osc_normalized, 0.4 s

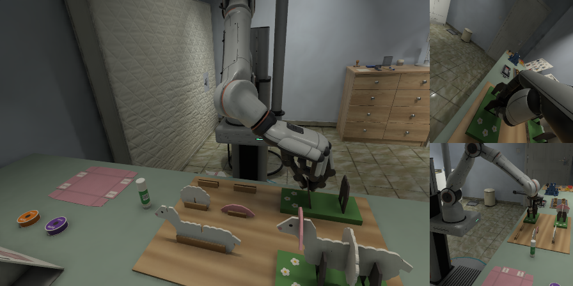R 568 269 84, -2 20 -98, 1 98 20, 0, tips 22 55 176, 33 75 178, 10 75 177, -14 60 79, -31 60 72. Base. Camera 1086 197 442, -85 -29 -43, -29 95 -7

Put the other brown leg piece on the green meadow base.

[-0.001, 0.062, -0.010, -0.200, 0.001, 0.001, 1.00, 0.000, 0.000, 0.000, 0.000, 0.000, 0.000, 0.000, 0.000, 0.000, 0.000, 0.000, 0.000, 0.000, 0.000, 0.000, 0.000, 0.000, 0.000]
